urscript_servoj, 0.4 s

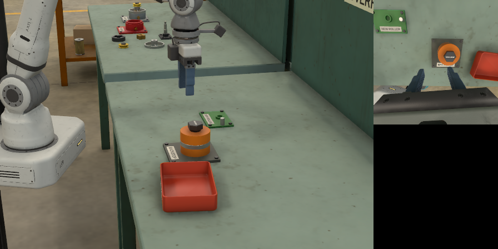R joints 8 13 98 0 69 145, 541 -69 169, 0 0 -100, 45 -89 0, 52. Torso joints 391. Camera 815 -1568 680, -17 91 -37, 98 18 0
servoj([0.1431, 0.2309, 1.7128, -0.0008, 1.2011, 2.5281])
rq_move(134)
set_torso([0.391])

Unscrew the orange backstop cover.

servoj([0.2032, 0.3134, 1.6659, -0.0026, 1.1616, 2.9558])
